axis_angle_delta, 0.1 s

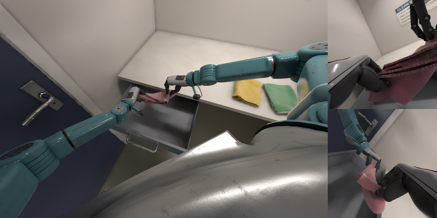R 475 -219 902, 23 21 -95, 70 64 31, 3, tips 15 31 125, 22 49 125, 3 50 127. L 564 -95 837, 31 -53 -79, -80 30 -52, 4, tips 18 -29 125, 21 -49 125, 4 -47 126. Base. Head -25 58. Camera 128 -29 1358, 48 -22 -85, -42 -91 0

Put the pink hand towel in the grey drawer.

right position: -0.2 -0.3 -2.2; rotation: 0.69 -0.65 0.30 1.7; gripper: 0.0; thumb: 0.5 4.0 -1.9; index: -0.4 -2.6 -1.5; middle: 0.2 -1.6 -0.9
left position: 0.1 0.1 -0.5; rotation: 0.81 -0.22 -0.55 7.3; gripper: 0.0; thumb: 0.2 -4.3 -2.0; index: -0.3 2.6 -1.4; middle: 0.1 1.3 -0.8
base: 0.0 0.0 0.0
head: 0.1 0.0
